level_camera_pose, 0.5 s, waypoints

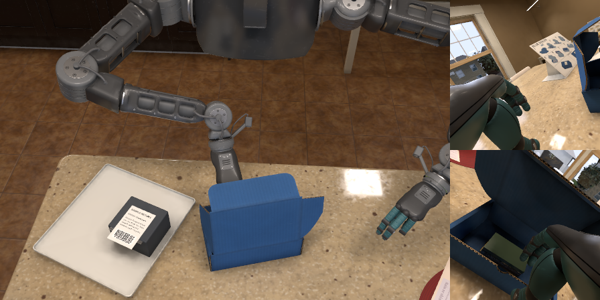R 0 1044 802, 0 100 0, 21 0 -98, 46, tips 15 16 124, 24 77 126, 6 78 125, -10 40 66. L 372 1000 661, -40 89 -20, 60 42 68, 47, tips 15 -16 124, 24 -77 125, 6 -78 125, -10 -40 66. Base. Camera 1150, -1 74 68, 100 2 0
R500761451500600500521500402046t500500500i500500500m500500500r500500500 L593750415460589480560542568047t500500500i500500500m500500500r500500500 B500500500

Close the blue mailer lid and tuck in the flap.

R500772450500600500521500402030t500507500i500488500m500491500 Lr500500499
